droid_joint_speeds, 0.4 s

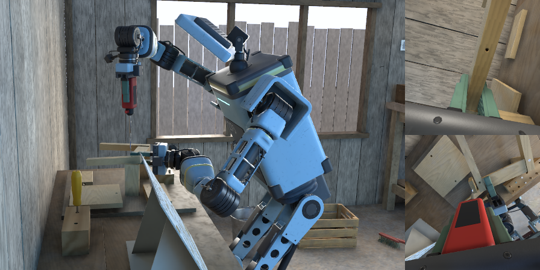R joints 143 -3 -92 57 -64 103 -89, 512 47 1169, -2 0 -100, -48 -88 1, 42. L joints 63 23 -79 120 -45 -70 -11, 493 -11 941, 96 -29 1, 1 -2 -100, 15. Torso joints 417. Base. Camera 632 1763 1405, -21 -95 -21, -98 21 2

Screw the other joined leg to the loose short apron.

[0.00, 0.00, 0.00, -0.01, 0.00, 0.00, 0.00, 0.73, 0.09, 0.14, 0.04, 0.15, 0.15, 0.00, -0.02, 0.94, -0.001, 0.000, 0.000, 0.000]
